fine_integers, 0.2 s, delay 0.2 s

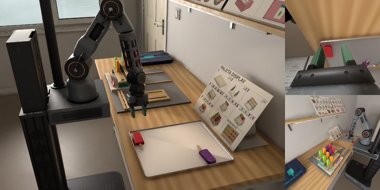R 320 -101 94, 0 -17 -99, 100 8 -1, 48. Base. Camera 67 -1210 775, 22 87 -45, 97 -25 -1
32033,-10097,9437,20416,22234,-1856,4814,0,0,0

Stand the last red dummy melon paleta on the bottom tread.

29223,-18688,6274,21779,21687,-1173,4814,-2,7,1
